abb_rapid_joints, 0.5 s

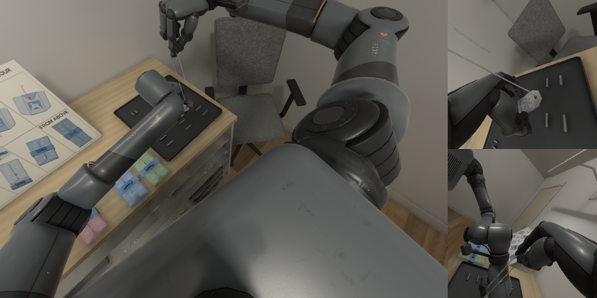R joints 45 82 -43 92 -25 68 98, 518 -189 1161, 4 51 -86, 5 86 51, 0, tips 15 41 123, 24 48 124, 6 45 63, -14 43 56. L joints 53 13 -63 92 22 -72 37, 555 -155 938, 14 10 -98, -74 67 -4, 19, tips 17 -22 108, 26 -69 109, 6 -45 63, -14 -43 56. Torso joints 685. Base. Camera 100 -39 1419, 36 -27 -89, -61 -79 0
T_ROB_R: MoveAbsJ [44.6,82.1,-43.4,92.3,-25.0,68.0,97.5], vmax, fine, tool0;
T_ROB_R: g_MoveTo 0.0;
T_ROB_R: Set_thumb [14.7,41.5,123.0];
T_ROB_R: Set_index [23.6,48.1,124.0];
T_ROB_R: Set_middle [5.6,44.8,63.4];
T_ROB_R: Set_ring [-13.5,42.5,56.3];
T_ROB_L: MoveAbsJ [52.6,12.7,-63.0,92.3,21.9,-72.2,36.8], vmax, fine, tool0;
T_ROB_L: g_MoveTo 18.7;
T_ROB_L: Set_thumb [16.8,-21.9,108.0];
T_ROB_L: Set_index [26.0,-69.4,108.8];
T_ROB_L: Set_middle [5.6,-44.9,63.5];
T_ROB_L: Set_ring [-13.6,-43.0,56.1];
Set_torso [684.7];
Set_base [0.0,0.0,0.0];

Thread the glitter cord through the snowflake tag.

T_ROB_R: Set_thumb [18.0,52.4,119.2];
T_ROB_R: Set_index [22.9,37.7,119.3];
T_ROB_R: Set_middle [5.6,44.8,63.3];
T_ROB_R: Set_ring [-13.4,42.1,56.3];
T_ROB_L: MoveAbsJ [53.0,12.8,-62.4,93.1,22.5,-73.2,36.6], vmax, fine, tool0;
T_ROB_L: g_MoveTo 3.5;
T_ROB_L: Set_thumb [17.5,-26.4,106.5];
T_ROB_L: Set_index [26.1,-64.5,107.2];
T_ROB_L: Set_middle [5.6,-44.9,63.4];
T_ROB_L: Set_ring [-13.4,-42.6,56.4];
